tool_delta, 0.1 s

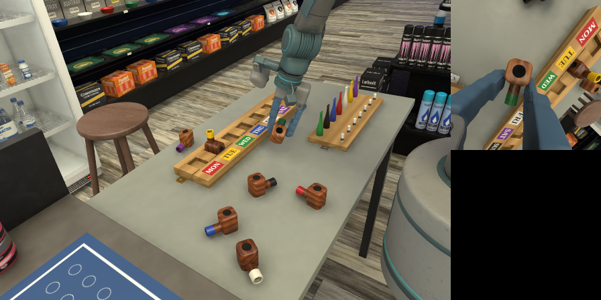R 98 471 818, -25 96 9, -92 -27 28, 37. Base. Camera 559, -4 55 84, 100 8 0

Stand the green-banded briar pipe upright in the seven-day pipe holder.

R499511501497491484490 B500500500
